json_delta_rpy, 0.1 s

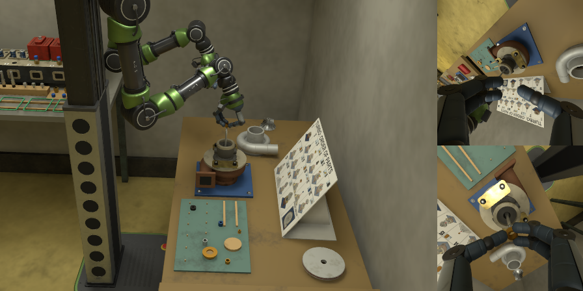R 413 -32 247, -11 5 -99, -86 50 12, 6, tips 0 -12 129, 12 12 130, -12 11 130. L 352 141 322, 13 -58 -81, 60 69 -40, 21, tips 0 19 129, 12 -18 131, -12 -19 130. Base. Camera 341 -1667 1184, 2 85 -53, 100 0 4

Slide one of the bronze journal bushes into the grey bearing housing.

{"right": {"position": {"x": 0.0, "y": 0.5, "z": -5.1}, "grip": 0.00}}
